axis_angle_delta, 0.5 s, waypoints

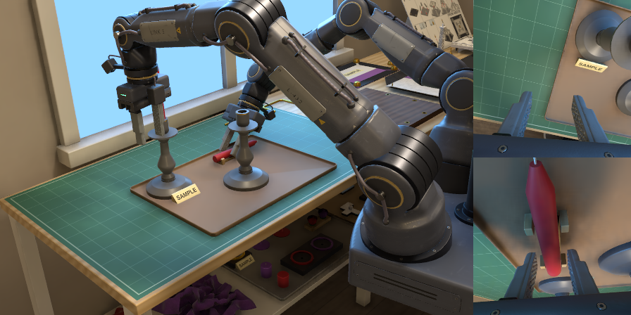R 646 -88 30, 10 63 -77, -99 16 0, 35. L 601 236 206, -1 -1 -100, 0 -100 1, 46. Base. Camera -233 1010 668, 56 -71 -43, -80 -59 -5

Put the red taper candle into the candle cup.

right position: 0.0 0.0 -0.4; rotation: -0.62 -0.77 -0.16 0.1; gripper: 1.1
left position: 0.0 0.0 0.0; rotation: 0.70 -0.71 0.04 0.6
base: 0.0 0.0 0.0
